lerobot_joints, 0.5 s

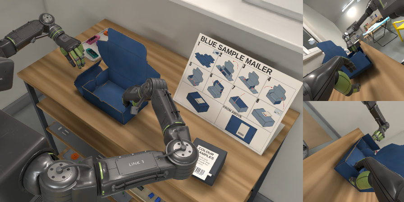R joints 80 42 -85 92 105 -55 -48, 510 -100 45, 14 3 -99, 4 100 3, 3, tips 16 42 123, 24 61 125, 7 60 124, -10 43 56, -22 42 51. L joints 77 36 -72 38 138 -95 -95, 561 232 88, -5 -44 -90, 11 89 -44, 41, tips 15 -19 124, 23 -75 125, 7 -75 126, -10 -40 66, -22 -39 60. Torso joints 328. Base. Camera -162 -612 999, 57 37 -73, 54 -84 0
{"right_j1.pos": 80.3, "right_j2.pos": 42.5, "right_j3.pos": -84.7, "right_j4.pos": 91.8, "right_j5.pos": 104.6, "right_j6.pos": -54.7, "right_j7.pos": -48.4, "right_grip.pos": 4, "right_thumb_x.pos": 16.0, "right_thumb_y.pos": 42.3, "right_thumb_z.pos": 123.3, "right_index_x.pos": 24.1, "right_index_y.pos": 61.2, "right_index_z.pos": 125.2, "right_middle_x.pos": 7.1, "right_middle_y.pos": 60.1, "right_middle_z.pos": 124.3, "right_ring_x.pos": -10.3, "right_ring_y.pos": 42.8, "right_ring_z.pos": 55.9, "right_little_x.pos": -22.1, "right_little_y.pos": 42.3, "right_little_z.pos": 50.8, "left_j1.pos": 77.1, "left_j2.pos": 36.4, "left_j3.pos": -71.6, "left_j4.pos": 38.4, "left_j5.pos": 138.0, "left_j6.pos": -94.7, "left_j7.pos": -94.6, "left_grip.pos": 43, "left_thumb_x.pos": 15.0, "left_thumb_y.pos": -18.5, "left_thumb_z.pos": 124.2, "left_index_x.pos": 23.5, "left_index_y.pos": -75.1, "left_index_z.pos": 125.4, "left_middle_x.pos": 6.5, "left_middle_y.pos": -74.7, "left_middle_z.pos": 125.6, "left_ring_x.pos": -9.6, "left_ring_y.pos": -40.0, "left_ring_z.pos": 66.3, "left_little_x.pos": -21.6, "left_little_y.pos": -39.4, "left_little_z.pos": 59.6, "t1.pos": 327.5, "forward.pos": 0.0, "left.pos": 0.0, "turn_left.pos": 0.0}

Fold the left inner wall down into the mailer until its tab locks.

{"right_j1.pos": 79.9, "right_j2.pos": 42.3, "right_j3.pos": -84.9, "right_j4.pos": 91.5, "right_j5.pos": 104.4, "right_j6.pos": -54.6, "right_j7.pos": -48.7, "right_grip.pos": 1, "right_thumb_x.pos": 17.1, "right_thumb_y.pos": 71.3, "right_thumb_z.pos": 108.3, "right_index_x.pos": 20.7, "right_index_y.pos": 45.3, "right_index_z.pos": 119.5, "right_middle_x.pos": 5.2, "right_middle_y.pos": 46.2, "right_middle_z.pos": 117.9, "right_ring_x.pos": -10.6, "right_ring_y.pos": 42.3, "right_ring_z.pos": 55.7, "right_little_x.pos": -21.4, "right_little_y.pos": 41.5, "right_little_z.pos": 51.5, "left_j1.pos": 70.5, "left_j2.pos": 34.3, "left_j3.pos": -66.6, "left_j4.pos": 43.2, "left_j5.pos": 142.9, "left_j6.pos": -90.0, "left_j7.pos": -94.0, "left_grip.pos": 43, "left_thumb_x.pos": 15.1, "left_thumb_y.pos": -18.2, "left_thumb_z.pos": 124.4, "left_index_x.pos": 23.5, "left_index_y.pos": -75.2, "left_index_z.pos": 125.5, "left_middle_x.pos": 6.5, "left_middle_y.pos": -74.7, "left_middle_z.pos": 125.6, "left_ring_x.pos": -9.6, "left_ring_y.pos": -40.0, "left_ring_z.pos": 66.3, "left_little_x.pos": -21.4, "left_little_y.pos": -39.4, "left_little_z.pos": 58.9, "t1.pos": 328.5, "forward.pos": 0.0, "left.pos": 0.0, "turn_left.pos": 0.0}
